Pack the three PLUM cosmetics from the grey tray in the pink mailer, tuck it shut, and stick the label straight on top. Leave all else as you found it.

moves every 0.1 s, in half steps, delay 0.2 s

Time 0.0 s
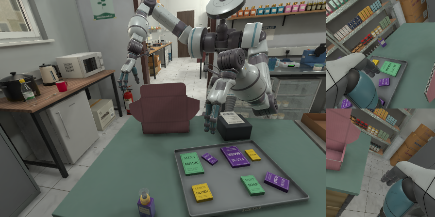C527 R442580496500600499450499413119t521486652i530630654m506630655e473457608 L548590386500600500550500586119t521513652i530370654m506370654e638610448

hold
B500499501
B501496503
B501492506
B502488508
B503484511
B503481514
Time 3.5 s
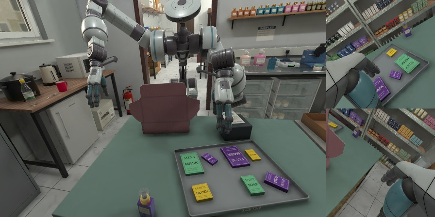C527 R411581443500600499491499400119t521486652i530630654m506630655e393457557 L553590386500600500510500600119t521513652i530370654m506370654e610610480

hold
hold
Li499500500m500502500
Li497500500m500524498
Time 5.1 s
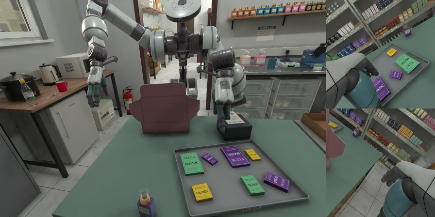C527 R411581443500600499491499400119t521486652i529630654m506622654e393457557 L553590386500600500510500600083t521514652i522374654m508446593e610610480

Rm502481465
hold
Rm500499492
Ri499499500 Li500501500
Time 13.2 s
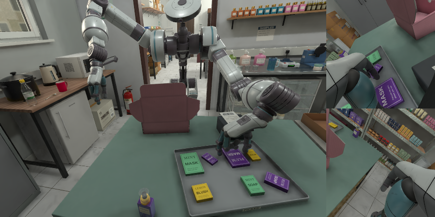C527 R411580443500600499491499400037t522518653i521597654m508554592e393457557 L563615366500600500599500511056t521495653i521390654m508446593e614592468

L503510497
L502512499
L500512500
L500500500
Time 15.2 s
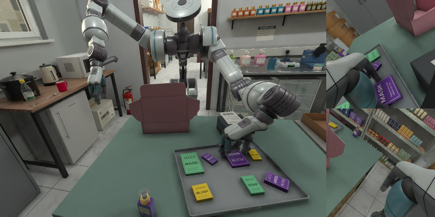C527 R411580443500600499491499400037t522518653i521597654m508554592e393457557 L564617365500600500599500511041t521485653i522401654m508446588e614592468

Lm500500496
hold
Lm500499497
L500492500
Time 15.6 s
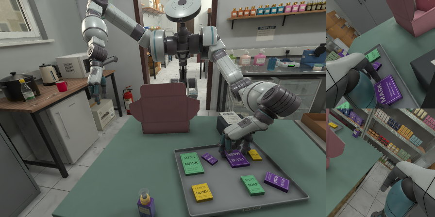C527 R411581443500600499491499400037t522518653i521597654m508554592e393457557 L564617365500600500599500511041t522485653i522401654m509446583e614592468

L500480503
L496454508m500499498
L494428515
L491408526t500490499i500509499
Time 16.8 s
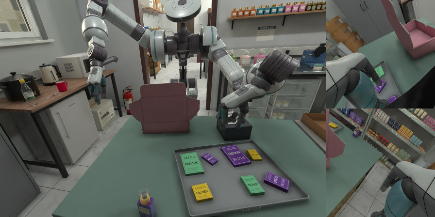C527 R411581443500600499491499400037t522518653i521597654m508554592e393457557 L561591375500600500599500512022t521472653i522414655m509446592e617589467

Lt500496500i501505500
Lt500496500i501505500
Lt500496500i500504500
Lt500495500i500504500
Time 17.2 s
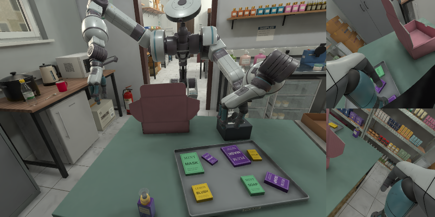C527 R411580443500600499491499400037t522518653i521597654m508554592e393457557 L561591375499600500599501512014t521467653i523419655m509445592e616589467

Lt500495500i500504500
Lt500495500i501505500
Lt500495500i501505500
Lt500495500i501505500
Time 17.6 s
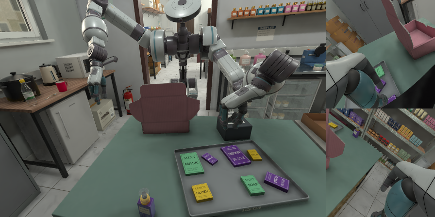C527 R411581443500600499491499400037t522518653i521597654m508554592e393457557 L561591375499600500599501512007t522462653i524424655m509445592e616589467

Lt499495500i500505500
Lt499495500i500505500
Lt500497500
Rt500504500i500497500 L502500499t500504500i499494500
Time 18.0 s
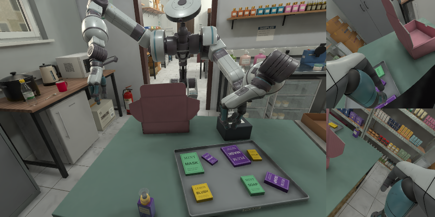C527 R411581443500600499491499400037t522518653i521597654m508554592e393457557 L561591375499600500599501512000t522455653i525431655m509445592e617589467

Rt500507500i501493500 L505502496t500509500i499489500
Rt500510500i501490500 L510502494t500512500i498487500
Rt500511500i501489500 L515500493500500497500t500512500i498488500
Rt500503500i500497500 L522500489500498494500t500511500i498489500
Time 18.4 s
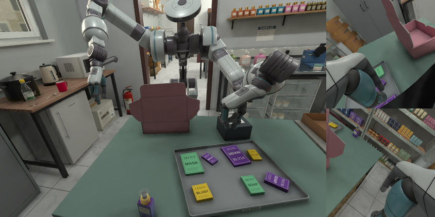C527 R411581443500600499491499400033t522521653i522594654m508554592e393457557 L562591375499600500599501512000t521457654i524428655m509445592e617589467

Rt501514497i502486497m500500498 L525500486500498494500t500511500i499489500
Rt500499500i500499500m500500501 L530502483501496492500t500511500i499489500
Rt499501501i499500501 L533504480501496489500t500511500i499489500
Rt500505499i500496499m501500500 L536512480501496486500t500511500i499489500
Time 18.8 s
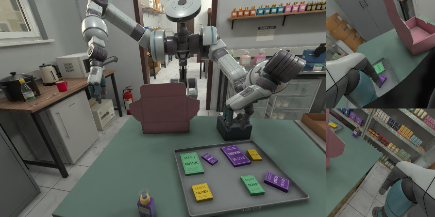C527 R411580443500600499491499400017t522532653i523583654m508554592e393457557 L566591372502600500599498513021t521471654i522413655m509445592e618587466

Rt502523494i503479494m500500496 L536522480503496485500t501511500i500490500
Rt500502500i500499500m500501500 L531532481503494485500t500511500i500490500
Rt499491502i498510503m500500502 L524534485503494485500t500510500i500491500
L514538491501496486500i500494499
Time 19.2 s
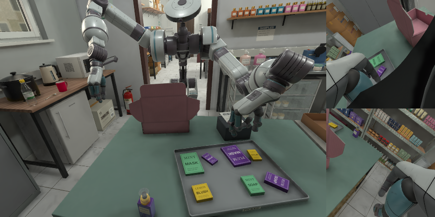C527 R411580443500600499491499400002t522542651i524574652m509554591e393457557 L573594368512599502598488515042t521485654i521398655m509445592e620582464

L508536494499498490500
L503534497500498494500
L502528499500498497500
L500520500
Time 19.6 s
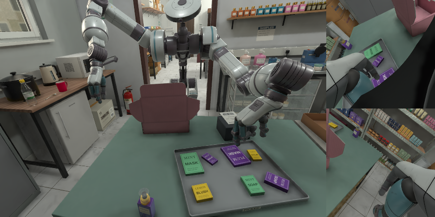C527 R411581443500600499491499400014t521534653i523583655m509554593e393457557 L577600366520598504596480518056t521494654i521390655m509445592e620582464

L500512500
L500506500
hold
hold
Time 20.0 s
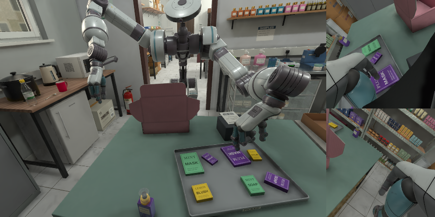C527 R411581443500600499491499400015t521533653i523583655m509554593e393457557 L578606366522597505596478519057t521495654i521389654m509445592e620584465

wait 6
L500504500
L500510500
L498514501
L498512501
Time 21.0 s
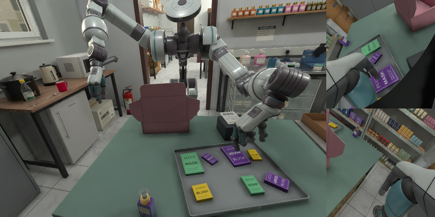C527 R411580443500600499491499400015t521533653i523583655m509554593e393457557 L578607366522597504596478519057t521495654i521389654m509445592e620584465

L498512501
L500512500
L500512500
L500510500
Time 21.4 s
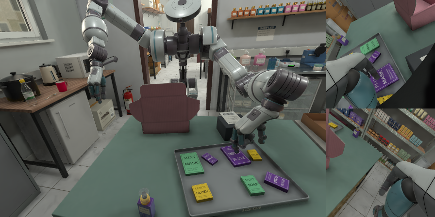C527 R411581443500600499491499400015t521533653i523583655m509554593e393457557 L578609366522597504596478519057t521495654i521389654m509445592e620585466

L500512500
L500512500
L500512500
L500500500
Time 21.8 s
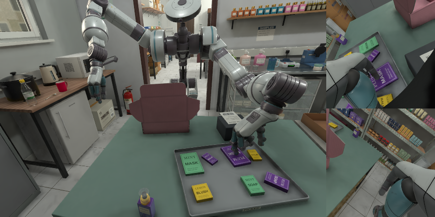C527 R411580443500600499491499400015t521533653i523583655m509554593e393457557 L578612366522598504596478519057t521495654i521390654m509445592e620586466

hold
L502500499
hold
hold
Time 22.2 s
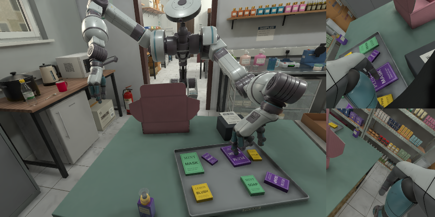C527 R411581443500600499491499400015t521533653i523583655m509554593e393457557 L577612366521598504596478519057t521495654i521390654m509445592e620586466

hold
L500502500i500500501
L497504500
L493504501
L488504502
L484504503
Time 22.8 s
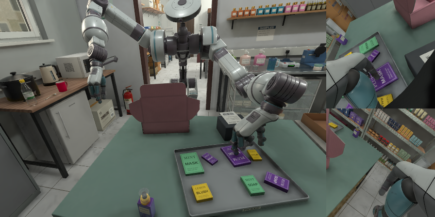C527 R411580443500600499491499400015t521533653i523583655m509554593e393457557 L578611366522598504596478519057t521495654i521390655m509445592e620586466

L484504503
L488504502i500497499
L494502502i500496499
L498494501
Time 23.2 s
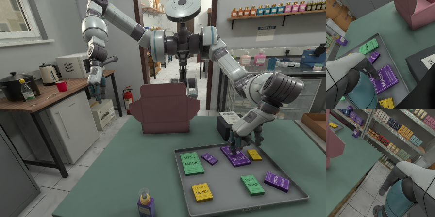C527 R411580443500600499491499400015t521533653i523583655m509554593e393457557 L575611367521598504596478519056t521495654i521391655m509445592e619587466

L497484500
L485484497498500507500
L471492496497500515500i500501500
L462506495495500522500
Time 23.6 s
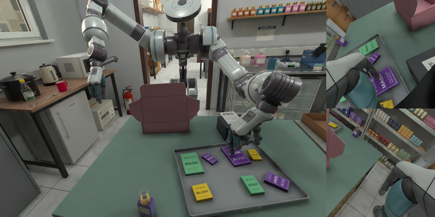C527 R411581443500600499491499400015t521533653i523583655m509554593e393457557 L574611367522598504596478519058t521495654i521388654m509445592e618586466

L459514495495500525500
L465520498495500522500i500501500
L475516498496500517500
hold
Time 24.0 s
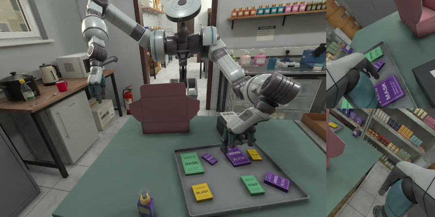C527 R411581443500600499491499400015t521533653i523583655m509554593e393457557 L566611366508600502598492520057t521495654i521388654m509445592e616590467

L497502500500500503500
hold
hold
L501496507
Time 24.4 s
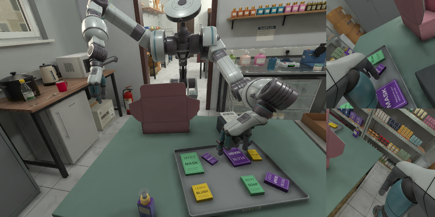C527 R411581443500600499491499400015t521533653i523583655m509554593e393457557 L563613365500600500598500520057t521495654i521389654m509445592e615593469

L506490516500502500500
L508486519
L510488518500502500500
L506494513
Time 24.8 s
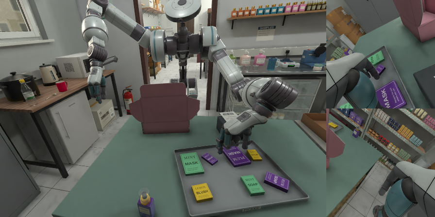C527 R411581443500600499491499400015t521533653i523583655m509554593e393457557 L563612367500600500598500519057t521495654i521389654m509445592e615594469

hold
hold
hold
hold
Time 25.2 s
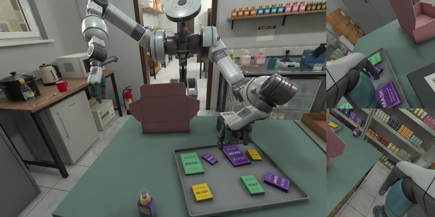C527 R411580443500600499491499400015t521533653i523583655m509554593e393457557 L564610370500600500598500518057t521495654i521389654m509445592e617595471

hold
L500504500
L500510497500500503500
L502514499
L500512500
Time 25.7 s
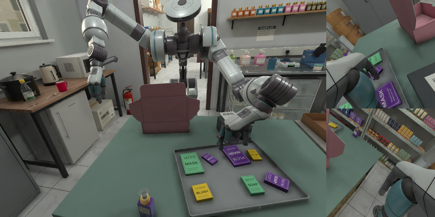C527 R411580443500600499491499400015t521533653i523583655m509554593e393457557 L564610370500600500598500518057t521495654i521389654m509445592e617595470

L500512500498500501500
L500512500
L501512502
L500512500
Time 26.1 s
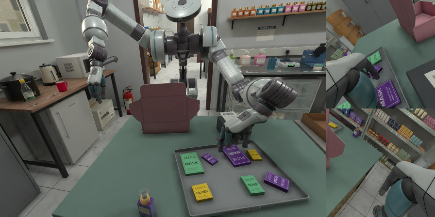C527 R411581443500600499491499400015t521533653i523583655m509554593e393457557 L564613369498600499598502518057t521495654i521389654m509445592e617596471

L500512500
L500512500
L500512500
L500512500
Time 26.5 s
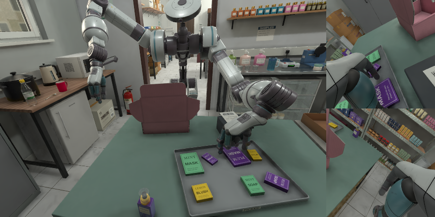C527 R411580443500600499491499400015t521533653i523583655m509554593e393457557 L564615369498600499598502518057t521495654i521389654m509445592e617597472

L500512500
L500512500
L500500500
hold
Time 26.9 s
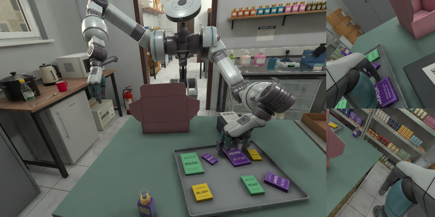C527 R411580443500600499491499400015t521533653i523583655m509554593e393457557 L564617369499600499598502518057t521495654i521389654m509445592e617598472

hold
hold
hold
hold
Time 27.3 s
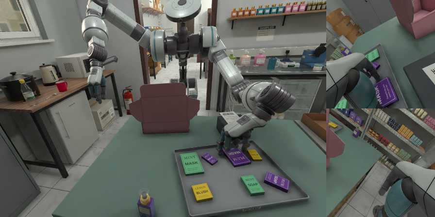C527 R411581443500600499491499400015t521533653i523583655m509554593e393457557 L564617369499600499598501518057t521495654i521389654m509445592e617598472

Lt500498499i500505500
Lt500497499i500506500
Lt500496500
Li500503500
Lt500493500i500506500m500500498
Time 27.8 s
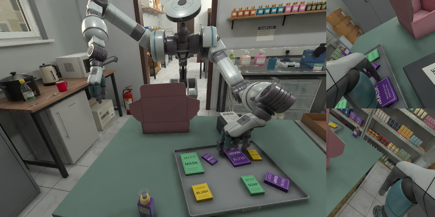C527 R411581443500600499491499400015t521533653i523583655m509554593e393457557 L564617369499600499598502518053t521493653i521393654m509445592e617598473

Lt501490500i501509500m500501496
Lt501489500i501510500
Lt501490500i501510500m500500496
Lt500490499m500500496
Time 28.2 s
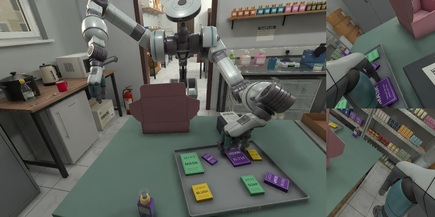C527 R411580443500600499491499400015t521533653i523583655m509554593e393457557 L564617369499600499598502518044t521487653i521400654m509446590e617598472

Lt500490499i501509499m500500496
Lm500500496
Lm500500496
Lm500500496
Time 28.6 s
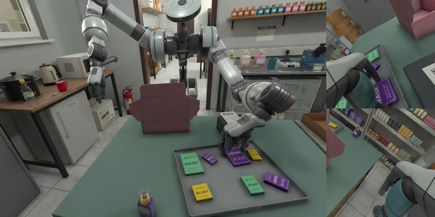C527 R411580443500600499491499400015t521533653i523583655m509554593e393457557 L564617369499600499598502518041t522485653i522401655m509446586e617598472

L500500500501498502500t500489499i501510499m500499497
L500502500501498504500i501511499m500499498
L500502500500498506500m500499498
L501504502m500499499
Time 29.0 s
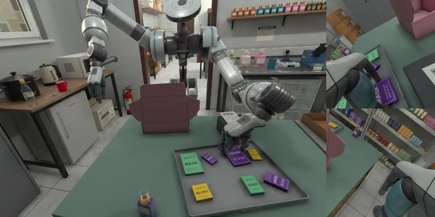C527 R411581443500600499491499400015t521533653i523583655m509554593e393457557 L564617369498600500598502519041t521485653i522401654m509446580e617598473

L501506502500500503500
L500506500500500503500
hold
hold
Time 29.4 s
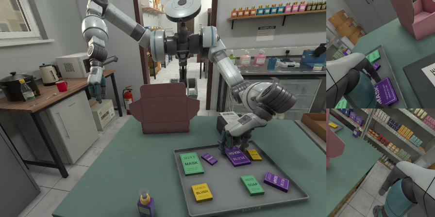C527 R411580443500600499491499400015t521533653i523583655m509554593e393457557 L564617370496600499598504520042t521485653i522402654m509444579e618599473

L500504500
L500500500
L500494500
L500490500
L500484500t502489499
L500484500
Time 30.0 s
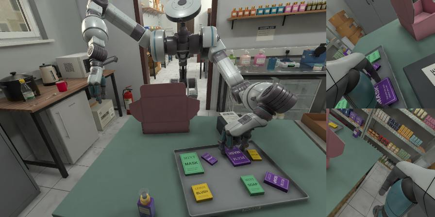C527 R411581443500600499491499400015t521533653i523583655m509554593e393457557 L564617370495600499598505520042t521485653i522402654m509444579e618599473

L502488499
hold
hold
hold
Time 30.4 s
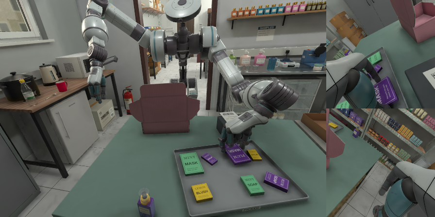C527 R411580443500600499491499400015t521533653i523583655m509554593e393457557 L564614370495600499598505520042t522485653i522401654m509444579e618598473

L497486503
L493470504
L485444507
L476424515
L467410526
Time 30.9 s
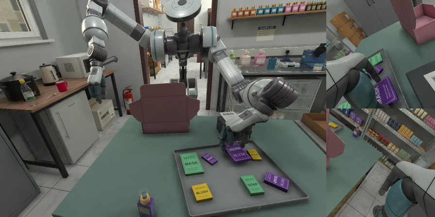C527 R411581443500600499491499400015t521533653i523583655m509554593e393457557 L564611370495600499598505520042t522485653i522401654m509444579e618597472

L462404535
L461406544
L464412554
L473422567503502500500e530482498
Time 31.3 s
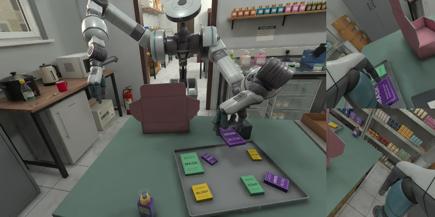C527 R411581443500600499491499400015t521533653i523583655m509554593e393457557 L557593375495600499598505520042t522485653i522401654m509444579e616593469

L486434583e569476507
L509458594502502499500e583492524
L524480603e592504537
L531492608e586512545
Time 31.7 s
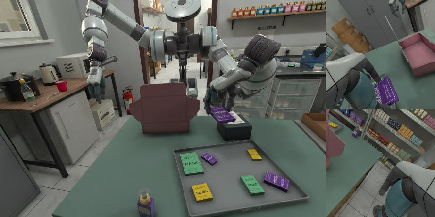C527 R411581443500600499491499400015t521533653i523583655m509554593e393457557 L552577388496600499598504519042t522485653i522401654m509444579e622590469

L527490606503502500500e572512544
L504478601e563492531
L479462593504502499500e542478509
L454450581
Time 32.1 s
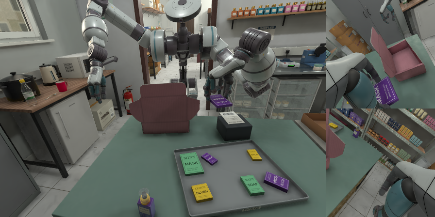C527 R411580443500600499491499400015t521533653i523583655m509554593e393457557 L557573410497600498598503519042t522485653i522402654m509444579e639592477

L432448568e487468472
L415452554503502500500e478454461
L408460543e458460457
L399474536503502500500
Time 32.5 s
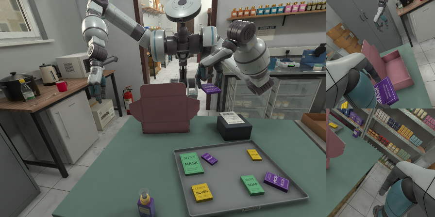C527 R411580443500600499491499400015t521533653i523583655m509554593e394457557 L548564428498600499598502518042t522485653i522402654m509444579e643587476

L394490530502502499500
L393510520
L397530514500502500500
L407554505
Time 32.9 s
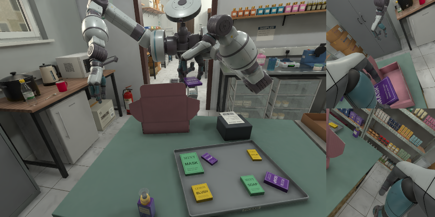C527 R411580443500600499491499400015t521533653i523583655m509554593e394457557 L528558436499600500599501517042t522485653i522402654m509444579e631580467

L419572498
L434588493
L447596493
L460604490500500500500t500489499
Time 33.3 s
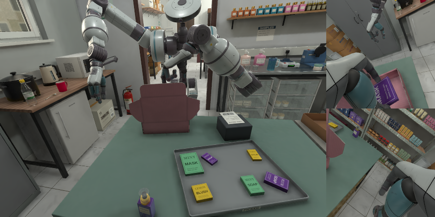C527 R411581443500600499491499400015t521533653i523583655m509554593e394457557 L508568437500600501599500516042t522485653i522401654m509444579e618584465

L470608486
L478610487
L486610486
L492596488
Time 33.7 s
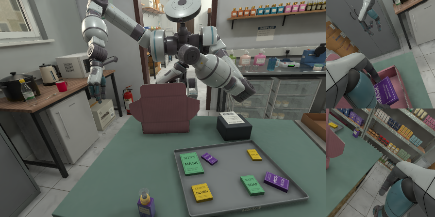C527 R411580443500600499491499400015t521533653i523583655m509554593e393457557 L499589435500600501599499516042t522485653i522401654m509444579e613594469

L496578493
L499556496
L500542500
L502530499
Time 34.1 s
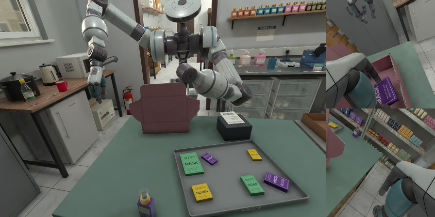C527 R411581443500600499491499400015t521533653i523583655m509554593e393457557 L496609433500600501599500516042t522485653i522401654m509444579e614603476

L500526500t500492500i501508500
L500514500t500497500i500503500
L500504500t500501500i500499500
hold
